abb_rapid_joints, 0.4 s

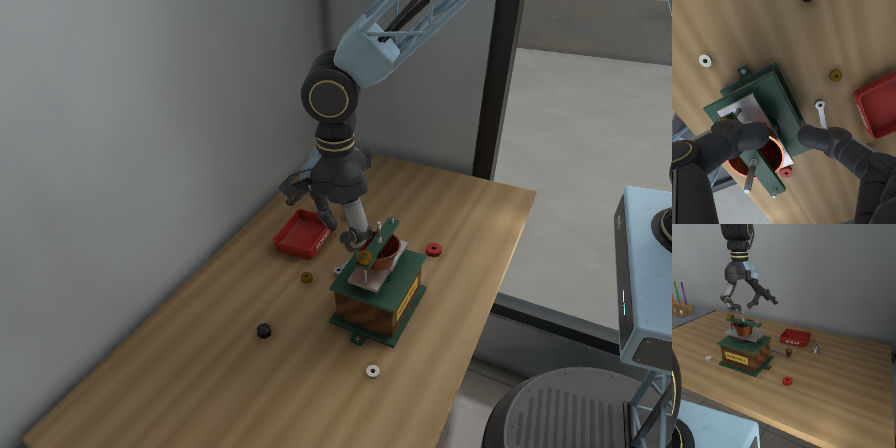R joints -18 23 -4 112 2 44 49, 639 156 200, 3 1 -100, 81 -59 2, 26, tips 0 -26 158, 30 124 157, 0 23 160, -30 124 157. Torso joints 481. Camera 366 763 767, 32 -70 -63, -93 -37 -6
MoveAbsJ [-18.4,22.5,-4.0,111.6,2.1,44.4,49.5], vmax, fine, tool0;
g_MoveTo 26.1;
Set_thumb [0.0,-26.3,158.2];
Set_index [30.3,124.4,157.0];
Set_middle [0.0,23.1,160.3];
Set_ring [-30.3,124.2,157.2];
Set_torso [481.3];

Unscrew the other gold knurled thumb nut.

MoveAbsJ [-23.9,19.3,-7.3,115.0,3.8,45.4,67.7], vmax, fine, tool0;
g_MoveTo 26.2;
Set_thumb [0.0,-26.1,158.2];
Set_index [30.3,124.0,157.5];
Set_middle [0.0,23.0,160.3];
Set_ring [-30.3,124.3,157.1];
